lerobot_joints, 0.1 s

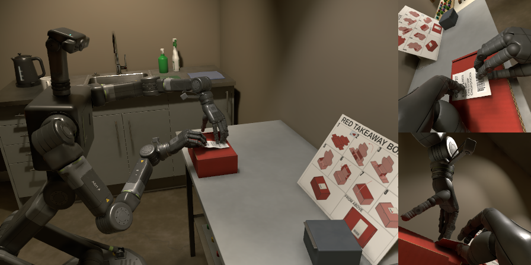R joints 32 14 -58 110 -66 -63 83, 537 -6 960, 94 8 -34, 35 -12 93, 5, tips 15 35 124, 21 55 126, 4 56 125, -13 52 121, -27 53 109. L joints 94 25 -80 73 94 -70 -16, 583 62 955, -5 10 -99, -46 88 12, 96, tips 15 12 123, 20 -102 125, 4 -105 126, -13 -106 121, -28 -104 102. Torso joints 241. Base. Camera 382 -1201 1530, 11 91 -40, 99 -13 -3
{"right_j1.pos": 32.3, "right_j2.pos": 13.9, "right_j3.pos": -58.0, "right_j4.pos": 110.2, "right_j5.pos": -66.1, "right_j6.pos": -62.7, "right_j7.pos": 83.0, "right_grip.pos": 5, "right_thumb_x.pos": 14.9, "right_thumb_y.pos": 35.4, "right_thumb_z.pos": 124.2, "right_index_x.pos": 21.0, "right_index_y.pos": 54.7, "right_index_z.pos": 125.9, "right_middle_x.pos": 4.0, "right_middle_y.pos": 56.0, "right_middle_z.pos": 125.1, "right_ring_x.pos": -12.7, "right_ring_y.pos": 51.7, "right_ring_z.pos": 121.2, "right_little_x.pos": -27.4, "right_little_y.pos": 52.6, "right_little_z.pos": 109.1, "left_j1.pos": 93.9, "left_j2.pos": 25.3, "left_j3.pos": -79.6, "left_j4.pos": 72.9, "left_j5.pos": 94.0, "left_j6.pos": -69.9, "left_j7.pos": -15.7, "left_grip.pos": 100, "left_thumb_x.pos": 14.8, "left_thumb_y.pos": 12.4, "left_thumb_z.pos": 122.9, "left_index_x.pos": 20.5, "left_index_y.pos": -101.9, "left_index_z.pos": 125.4, "left_middle_x.pos": 4.3, "left_middle_y.pos": -105.1, "left_middle_z.pos": 125.7, "left_ring_x.pos": -12.9, "left_ring_y.pos": -106.4, "left_ring_z.pos": 121.5, "left_little_x.pos": -28.3, "left_little_y.pos": -104.4, "left_little_z.pos": 102.2, "t1.pos": 241.0, "forward.pos": 0.0, "left.pos": 0.0, "turn_left.pos": 0.0}

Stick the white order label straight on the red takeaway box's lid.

{"right_j1.pos": 32.4, "right_j2.pos": 13.9, "right_j3.pos": -57.8, "right_j4.pos": 110.5, "right_j5.pos": -65.8, "right_j6.pos": -62.7, "right_j7.pos": 82.6, "right_grip.pos": 12, "right_thumb_x.pos": 14.9, "right_thumb_y.pos": 31.4, "right_thumb_z.pos": 124.2, "right_index_x.pos": 21.0, "right_index_y.pos": 60.7, "right_index_z.pos": 125.9, "right_middle_x.pos": 4.0, "right_middle_y.pos": 59.0, "right_middle_z.pos": 125.1, "right_ring_x.pos": -12.7, "right_ring_y.pos": 59.7, "right_ring_z.pos": 121.2, "right_little_x.pos": -28.4, "right_little_y.pos": 60.6, "right_little_z.pos": 109.1, "left_j1.pos": 93.8, "left_j2.pos": 24.7, "left_j3.pos": -80.1, "left_j4.pos": 72.1, "left_j5.pos": 94.1, "left_j6.pos": -70.6, "left_j7.pos": -15.9, "left_grip.pos": 100, "left_thumb_x.pos": 14.7, "left_thumb_y.pos": 12.5, "left_thumb_z.pos": 123.3, "left_index_x.pos": 20.6, "left_index_y.pos": -106.5, "left_index_z.pos": 123.4, "left_middle_x.pos": 4.2, "left_middle_y.pos": -108.3, "left_middle_z.pos": 126.3, "left_ring_x.pos": -12.8, "left_ring_y.pos": -106.4, "left_ring_z.pos": 121.5, "left_little_x.pos": -28.6, "left_little_y.pos": -104.8, "left_little_z.pos": 102.2, "t1.pos": 240.7, "forward.pos": 0.1, "left.pos": 0.0, "turn_left.pos": 0.0}
